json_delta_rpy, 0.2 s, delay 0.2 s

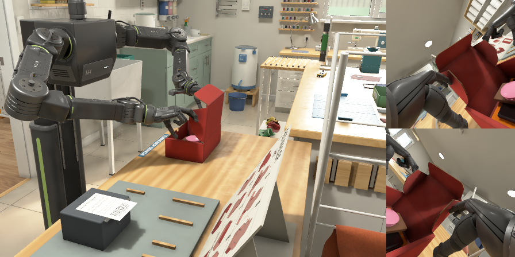R 537 -123 133, 58 33 -75, 65 37 67, 74, tips 13 -4 104, 21 82 106, 5 83 105, -9 33 55, -18 33 50. L 536 128 132, 58 -32 -75, -65 37 -66, 75, tips 12 5 104, 20 -81 106, 6 -84 105, -8 -33 55, -18 -32 50. Base. Camera 943 -1160 535, -32 88 -34, 94 35 2

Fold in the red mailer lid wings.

{"right": {"position": {"x": 7.8, "y": -15.3, "z": 7.6}, "rotation": {"roll": 3.2, "pitch": 7.3, "yaw": 1.9}, "grip": 0.67, "thumb": {"thumb_x": 0.1, "thumb_y": -3.4, "thumb_z": 0.1}, "index": {"index_x": 0.2, "index_y": 5.2, "index_z": 0.1}, "middle": {"middle_x": 0.0, "middle_y": 3.8, "middle_z": 0.0}}, "left": {"position": {"x": 7.3, "y": 28.8, "z": 8.0}, "rotation": {"roll": -0.6, "pitch": 1.1, "yaw": -0.5}, "grip": 0.64, "thumb": {"thumb_x": 0.1, "thumb_y": -10.0, "thumb_z": 0.1}, "index": {"index_x": -0.2, "index_y": 10.9, "index_z": 0.7}, "middle": {"middle_x": 0.0, "middle_y": 9.7, "middle_z": 0.0}}}
